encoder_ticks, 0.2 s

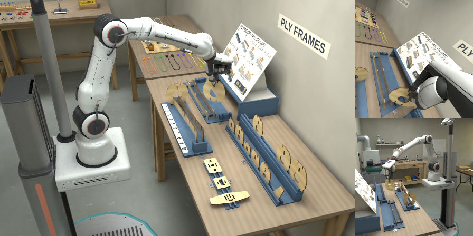R joints -16 13 101 24 33 -55, 666 250 243, 9 5 -99, 78 62 11, 0, tips 22 55 176, 25 75 178, 9 64 89, -15 60 80, -31 59 72. Torso joints 549. Base. Camera 101 -1164 1051, 21 80 -56, 97 -26 0
1871,2200,3200,2322,2420,1417,0,22,55,176,25,75,178,9,64,89,-15,60,80,-31,59,72,549,0,0,2048

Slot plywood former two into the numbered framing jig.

1859,2196,3206,2387,2492,1263,0,23,70,171,26,61,173,9,64,89,-15,60,80,-30,59,73,549,0,0,2048
